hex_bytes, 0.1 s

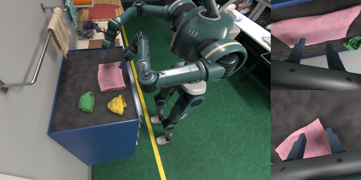R -192 591 754, -40 89 -22, 13 29 95, 46. L -64 587 661, -58 79 -18, -10 -29 -95, 46. Base. Camera 1639, 3 79 62, 100 -4 0

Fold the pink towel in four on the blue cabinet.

8007ED8337E97EA73694C7D975C8197EF82973595C800800800
